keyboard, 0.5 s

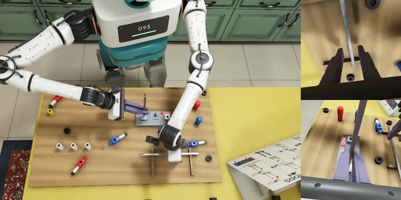R 22 978 413, 82 57 3, 3 0 -100, 7. L 170 1042 247, 26 97 1, -3 0 100, 34. Base. Camera 1103, 4 90 43, 100 -5 0

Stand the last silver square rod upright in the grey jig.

R> f13 x7 L> d1 f27 x12
